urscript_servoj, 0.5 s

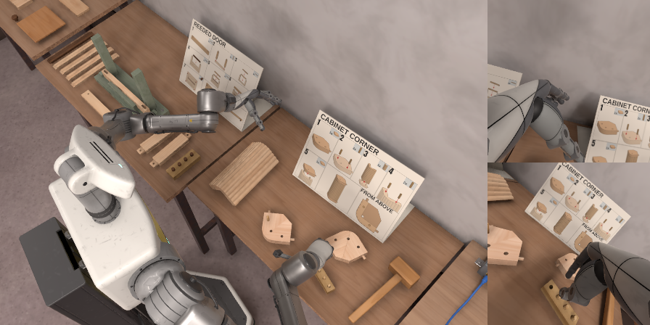R joints 24 60 -66 124 9 -56 68, 503 -223 106, 1 1 -100, 96 28 1, 11, tips 15 31 135, 17 70 135, 7 47 80, -11 44 71. L joints 16 47 -28 118 17 -52 101, 658 244 272, 39 -66 -64, -86 -51 1, 104, tips 9 10 133, 25 -112 135, 6 -113 135, -11 -113 131. Torso joints 835. Camera 145 -606 1572, 21 48 -85, 83 -55 -10
servoj([0.4145, 1.0434, -1.1595, 2.1556, 0.1498, -0.9777, 1.1834]) # right
rq_move(228) # right
set_thumb([0.015, 0.031, 0.135]) # right
set_index([0.017, 0.070, 0.135]) # right
set_middle([0.007, 0.047, 0.080]) # right
set_ring([-0.011, 0.044, 0.071]) # right
servoj([0.2726, 0.8131, -0.4915, 2.0558, 0.2999, -0.9011, 1.7679]) # left
rq_move(0) # left
set_thumb([0.009, 0.010, 0.133]) # left
set_index([0.025, -0.112, 0.135]) # left
set_middle([0.006, -0.113, 0.135]) # left
set_ring([-0.011, -0.113, 0.131]) # left
set_torso([0.835])

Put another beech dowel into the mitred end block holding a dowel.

servoj([0.3841, 1.0477, -1.1729, 2.0608, 0.1151, -0.8689, 1.1850]) # right
set_thumb([0.016, 0.031, 0.135]) # right
set_index([0.017, 0.070, 0.136]) # right
servoj([0.2731, 0.8128, -0.4918, 2.0565, 0.2988, -0.9032, 1.7684]) # left
